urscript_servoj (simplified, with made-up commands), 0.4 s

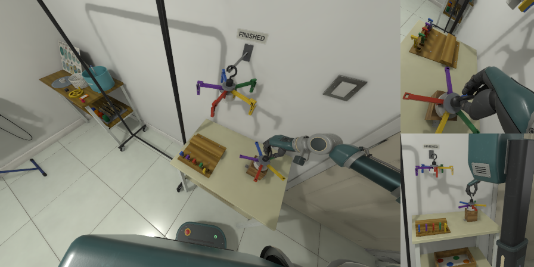R joints 51 77 -73 104 94 -39 -29, 474 -284 217, -2 0 -100, 69 72 -1, 10, tips 15 37 122, 21 60 124, 4 64 125, -12 63 121, -27 62 109. Torso joints 840. Base. Camera 126 4 787, 60 8 -80, 13 -99 0
servoj([0.8964, 1.3383, -1.2769, 1.8154, 1.6459, -0.6781, -0.5014])
rq_move(229)
set_thumb([0.015, 0.037, 0.122])
set_index([0.021, 0.060, 0.124])
set_middle([0.004, 0.064, 0.125])
set_ring([-0.012, 0.063, 0.121])
set_little([-0.027, 0.062, 0.109])
set_torso([0.840])
set_base([0.000, 0.000, 0.0000])

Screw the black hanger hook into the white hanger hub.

servoj([0.8415, 1.3569, -1.2676, 1.9976, 0.9099, -0.6972, 0.5901])
rq_move(214)
set_thumb([0.015, 0.032, 0.124])
set_index([0.021, 0.061, 0.125])
set_middle([0.004, 0.062, 0.124])
set_ring([-0.013, 0.064, 0.121])
set_little([-0.027, 0.061, 0.109])
